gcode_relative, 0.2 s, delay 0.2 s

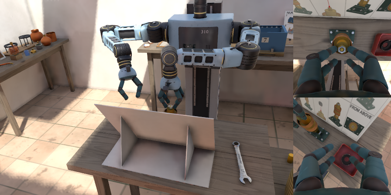R 451 -246 957, 47 33 -82, 58 -82 0, 39, tips 19 -28 131, 19 28 131, -19 27 131, -19 -27 131. L 460 -56 944, -1 0 -100, 2 -100 0, 24, tips 18 20 131, 19 -20 131, -19 -19 131, -19 19 130. Base. Camera 1336 197 1503, -80 -34 -50, -34 94 -9

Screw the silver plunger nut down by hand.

T1 G91 G1 X0.0 Y0.0 Z0.0 A0.0 B0.0 C0.0 S39.0
T2 G91 G1 X6.3 Y-5.3 Z0.3 A0.1 B0.1 C24.6 S23.8
